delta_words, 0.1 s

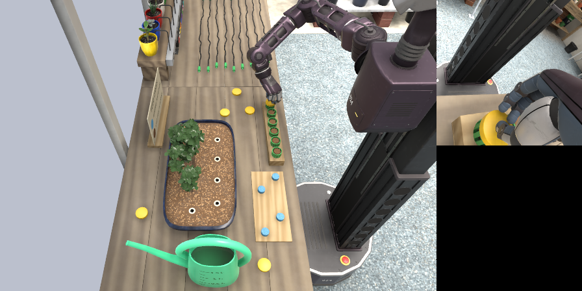R 218 982 968, -1 100 0, 71 1 -70, 8, tips 14 33 101, 20 57 106, 5 51 103, -8 34 55, -18 33 50. Base. Camera 1060, 0 80 60, 100 1 0

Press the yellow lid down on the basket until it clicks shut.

R down 2 away 2 tipaway 0 open 27t498472504i500503499m500515504r500500500l500500500 B500500500
